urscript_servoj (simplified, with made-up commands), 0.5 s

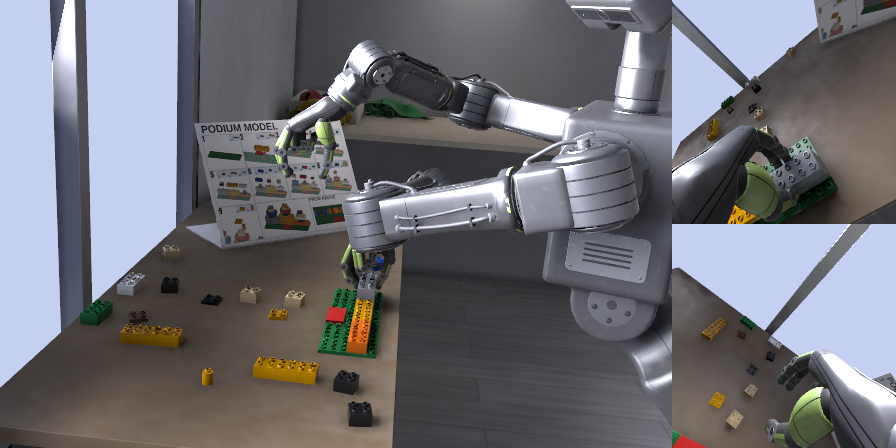R joints 94 21 -76 89 65 -81 49, 556 -8 1002, 0 0 -100, 95 32 0, 46, tips 15 16 124, 24 77 125, 6 77 125, -10 40 66, -21 39 59. L joints 71 -4 -92 88 35 -102 109, 453 -96 786, 2 -2 -100, -94 -34 -2, 25, tips 15 -28 124, 24 -67 125, 6 -68 124, -10 -43 56, -22 -42 51. Torso joints 336. Base. Camera -63 1215 1293, 40 -88 -27, -90 -43 6
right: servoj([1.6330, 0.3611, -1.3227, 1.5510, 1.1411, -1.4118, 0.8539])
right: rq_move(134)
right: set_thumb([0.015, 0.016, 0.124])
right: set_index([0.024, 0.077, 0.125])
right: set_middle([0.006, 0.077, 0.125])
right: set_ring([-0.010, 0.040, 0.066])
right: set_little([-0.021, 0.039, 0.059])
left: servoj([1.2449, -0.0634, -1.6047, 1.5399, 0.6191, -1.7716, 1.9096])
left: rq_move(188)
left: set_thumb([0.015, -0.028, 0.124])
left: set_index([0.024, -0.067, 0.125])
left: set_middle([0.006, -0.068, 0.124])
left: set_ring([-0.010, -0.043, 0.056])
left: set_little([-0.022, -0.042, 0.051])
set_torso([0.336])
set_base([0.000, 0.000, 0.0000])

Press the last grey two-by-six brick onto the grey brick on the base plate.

right: servoj([1.6324, 0.3600, -1.3225, 1.5433, 1.1430, -1.4094, 0.8478])
right: rq_move(135)
right: set_thumb([0.015, 0.017, 0.124])
right: set_ring([-0.010, 0.040, 0.065])
left: servoj([1.2100, -0.0706, -1.6327, 1.5091, 0.6028, -1.7401, 1.9141])
left: rq_move(228)
left: set_thumb([0.019, -0.061, 0.110])
left: set_index([0.022, -0.050, 0.120])
left: set_middle([0.005, -0.051, 0.118])
left: set_little([-0.022, -0.042, 0.052])
set_base([0.000, 0.000, -0.0003])
